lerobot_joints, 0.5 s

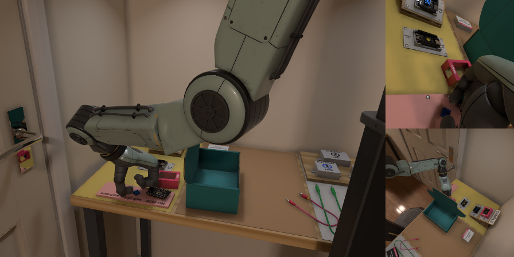R joints 35 11 66 -35 -90 110, 357 -345 17, 0 0 -100, -78 -62 0, 12, tips 22 34 129, 23 77 131, 8 53 89, -13 48 79. Torso joints 836. Base. Camera 241 318 472, -4 -93 -37, -100 3 4
{"j1.pos": 35.1, "j2.pos": 11.4, "j3.pos": 66.1, "j4.pos": -35.1, "j5.pos": -89.8, "j6.pos": 110.4, "grip.pos": 10, "thumb_x.pos": 22.1, "thumb_y.pos": 33.7, "thumb_z.pos": 128.9, "index_x.pos": 23.3, "index_y.pos": 77.2, "index_z.pos": 131.0, "middle_x.pos": 7.9, "middle_y.pos": 52.6, "middle_z.pos": 89.1, "ring_x.pos": -13.5, "ring_y.pos": 48.1, "ring_z.pos": 79.4, "t1.pos": 835.6, "forward.pos": 0.0, "left.pos": 0.0, "turn_left.pos": 0.0}

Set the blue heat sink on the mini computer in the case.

{"j1.pos": 35.1, "j2.pos": 11.7, "j3.pos": 64.7, "j4.pos": -35.1, "j5.pos": -88.8, "j6.pos": 111.0, "grip.pos": 8, "thumb_x.pos": 22.1, "thumb_y.pos": 37.5, "thumb_z.pos": 128.5, "index_x.pos": 23.5, "index_y.pos": 74.6, "index_z.pos": 130.7, "middle_x.pos": 7.9, "middle_y.pos": 52.6, "middle_z.pos": 90.0, "ring_x.pos": -13.5, "ring_y.pos": 48.1, "ring_z.pos": 79.5, "t1.pos": 835.7, "forward.pos": 0.0, "left.pos": 0.0, "turn_left.pos": 0.0}
